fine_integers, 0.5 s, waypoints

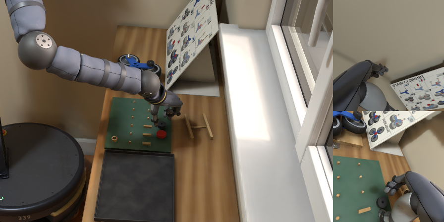R 468 -441 804, -1 1 -100, 82 58 0, 38, tips 15 20 124, 24 73 125, 7 74 125, -10 40 66, -21 39 60. L 610 -23 1313, 0 0 -100, -100 0 0, 96, tips 15 12 123, 21 -106 124, 4 -106 125, -13 -107 122, -28 -104 102. Camera 111 -1605 1815, 24 74 -63, 97 -24 8
46819,-44144,80418,-14391,-27803,-8,3832,1517,2018,12423,2399,7330,12514,667,7369,12475,-997,4004,6604,-2107,3898,5982,61009,-2305,131271,22222,-22205,-21,9600,1505,1198,12309,2109,-10566,12424,398,-10620,12530,-1253,-10689,12155,-2814,-10437,10222

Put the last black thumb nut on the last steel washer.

46859,-44142,78283,-14550,-27816,-19,3867,1515,2033,12422,2400,7383,12516,664,7375,12471,-1006,4032,6555,-2124,3944,5946,61028,-2318,131260,22218,-22207,-21,9600,1505,1198,12309,2109,-10566,12424,398,-10619,12530,-1253,-10689,12155,-2814,-10437,10222
